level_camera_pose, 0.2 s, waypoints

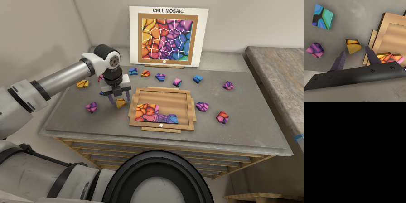R -144 488 377, 0 100 0, 95 0 30, 60. Base. Head 5 53. Camera 547, 0 80 60, 100 0 0
R464622344500600500595500530060 B500500500 E500500

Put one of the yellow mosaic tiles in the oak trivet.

R464626345 E499500
